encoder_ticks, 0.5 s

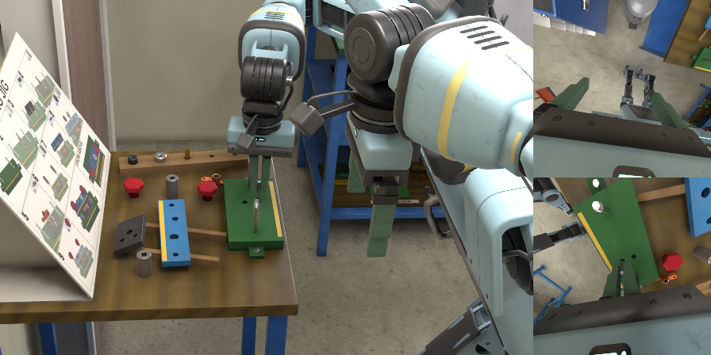R joints 118 58 -98 136 -94 85 -3, 359 -230 62, 0 -1 -100, 98 -17 0, 7. L joints 14 129 56 129 -38 91 -117, 285 230 335, 0 0 -100, 0 -100 0, 110. Torso joints 406. Base. Camera 486 960 876, -10 -83 -56, -100 9 5
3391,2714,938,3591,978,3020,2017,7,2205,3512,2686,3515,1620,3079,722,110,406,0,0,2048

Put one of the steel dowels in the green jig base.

3379,2715,931,3588,962,3013,2013,0,2205,3512,2686,3515,1620,3079,722,110,406,0,0,2048
